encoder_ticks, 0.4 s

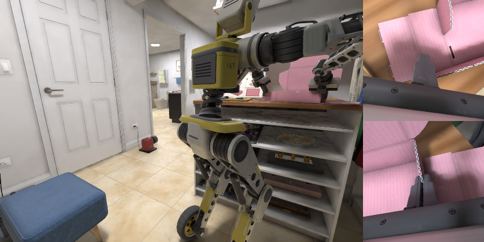R joints 108 47 -124 107 -135 46 81, 580 -205 885, 73 7 -68, 9 -100 0, 3. L joints 88 37 -89 110 -119 69 54, 509 72 898, 51 -22 -83, -40 -92 -1, 0. Torso joints 326. Base. Camera -551 -475 957, 54 81 -22, 83 -56 -2
3275,2577,642,3262,508,2568,2964,3,3049,2471,1033,3301,695,2836,2667,0,326,0,0,2048

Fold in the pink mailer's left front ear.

3274,2574,640,3258,514,2566,2960,0,3038,2522,1038,3458,692,2870,2703,0,328,0,0,2048
